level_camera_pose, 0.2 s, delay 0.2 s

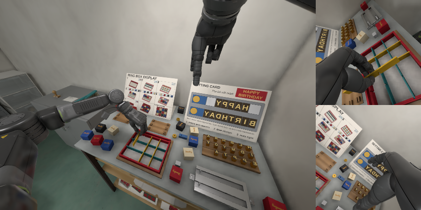R 109 104 304, 0 100 0, 25 0 97, 96, tips 15 -12 123, 24 105 124, 6 106 125, -10 40 66, -21 39 59. L -103 445 375, 5 100 -2, -94 5 34, 0, tips 15 -39 124, 23 -53 125, 6 -52 125, -10 -43 56, -22 -41 51. Base. Head 15 31. Camera 543, -1 58 82, 100 2 0
R527526326500600500525500597096t500500500i500500500m500500500r500500500l500500500 L474611344505600498406505534000t500500500i500500500m500500500r500500500l500500500 B500500500 E500500

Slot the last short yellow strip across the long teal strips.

Ri499500500r500499501 L469619337504600498410505543000t501491497i499504498m500503499r500501500l501501501
